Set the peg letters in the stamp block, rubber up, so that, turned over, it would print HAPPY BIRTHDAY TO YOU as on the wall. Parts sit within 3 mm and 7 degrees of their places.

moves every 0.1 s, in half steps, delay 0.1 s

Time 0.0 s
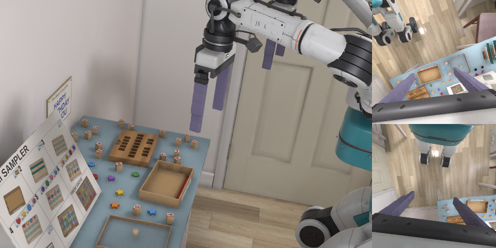C527 R578632629500600500460500408128e622576689 L528640537500600500460500408128e589579493

hold
B502500496
B506500485
B511500471
L497500504 B517499458
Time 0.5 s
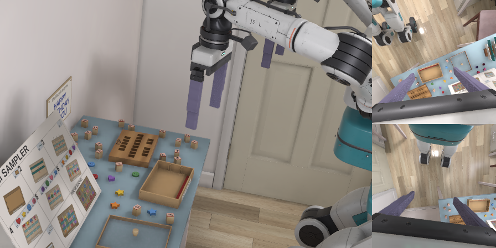C527 R578632634500600500456500410128e624576692 L523640544500600500456500410128e582579498

R499500503 B522499447
B525499438
R501500502 L499500503 B527498432
L501500502 B528498429
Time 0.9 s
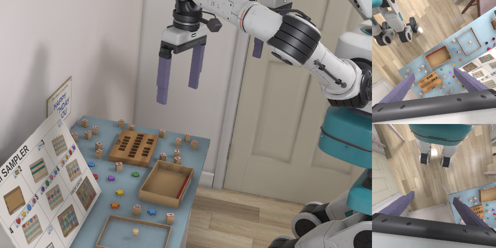C527 R577632658500600500438500422128e633576703 L505640582500600500438500421128e556579521

B528498430
B526498434
B524499440
B520499449
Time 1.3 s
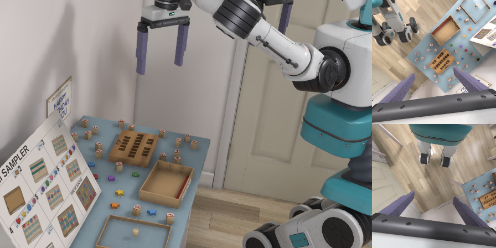C527 R580632678500600500425500434128e645576714 L496640616500600500425500434128e532579551

B515499461
L501500497 B510500475
R499500498 B505500489
R498500496 L498500496
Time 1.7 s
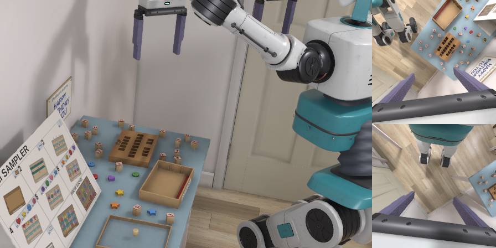C527 R583632687500600500419500441128e651576717 L494640633500600500420500441128e524579565

hold
hold
L500500500
hold
hold
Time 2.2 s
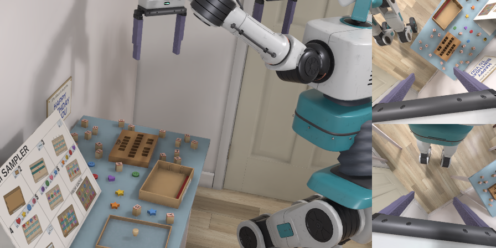C527 R583632687500600500420500441128e651576717 L494640632500600500420500440128e524579564

L498506501500502500460
L492518502500504500460
L479544503500512500460
L469570504500520500500
L460594508500524500460
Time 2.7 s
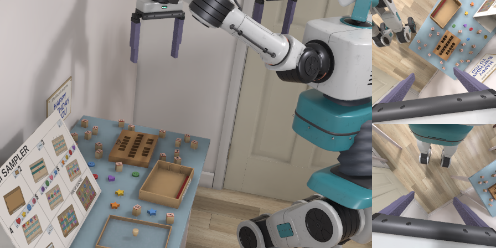C527 R583632687500600500420500441128e651576717 L489649633500600500415500448102e522583565

L452608510500528500460
L449612509501530502460
L449612509501532502460
L452606510503530501460
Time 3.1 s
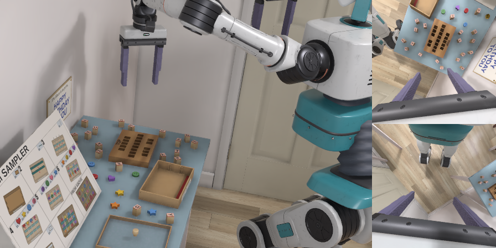C527 R583632687500600500420500441128e651576717 L480670634501600499406500466067e516590572

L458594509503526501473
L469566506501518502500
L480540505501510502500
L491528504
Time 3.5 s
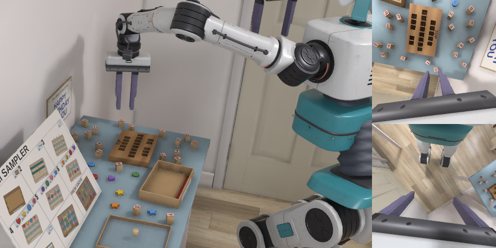C527 R583632687500600500420500441128e651576717 L472689636501600499402501482029e513596579

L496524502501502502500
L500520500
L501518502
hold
